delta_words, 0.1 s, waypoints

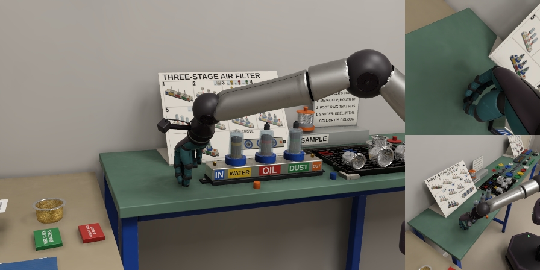R -40 392 1130, 0 100 0, -39 0 92, 10, tips 15 33 125, 24 59 126, 6 59 126, -10 40 67, -21 39 59. Base. Camera 409, 0 23 97, 100 -2 0

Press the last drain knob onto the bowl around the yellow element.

R left 1 tipaway 0 close 10t499500500i500498500m499501500r500500500l500500500 B500500500
